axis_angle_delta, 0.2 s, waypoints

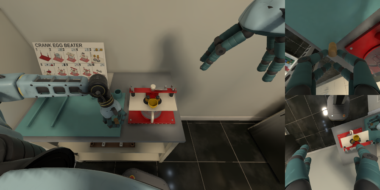R 403 -118 420, 0 0 -100, 0 100 0, 112, tips 19 -66 131, 19 66 131, -19 66 131, -19 -66 131. L 317 211 78, -12 -22 -97, 89 -46 0, 18, tips 19 17 130, 19 -17 131, -19 -10 128, -19 10 128. Base. Camera 125 24 585, 60 19 -78, 30 -95 0

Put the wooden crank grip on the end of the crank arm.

right position: 0.0 0.0 0.0; index: 0.0 0.0 0.0; middle: 0.0 0.0 0.0
left position: 1.7 -1.7 6.0; rotation: 0.90 0.43 0.00 0.5; gripper: 0.3; thumb: 0.0 -0.4 -0.1; index: 0.0 0.7 -0.2; middle: 0.0 0.0 0.0; ring: 0.0 0.0 0.0
base: 0.0 0.0 0.0
